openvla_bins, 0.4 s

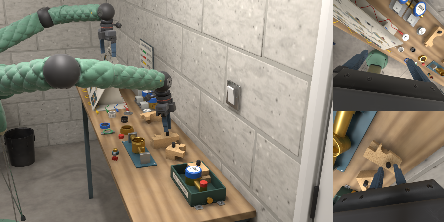R 4 73 1758, 12 94 31, 31 -33 89, 30. L -304 -303 2107, 0 94 35, 60 28 -74, 110. Camera 764, 0 -94 -35

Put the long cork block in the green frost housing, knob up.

129 141 133 128 128 128 68 128 128 128 128 128 128 255
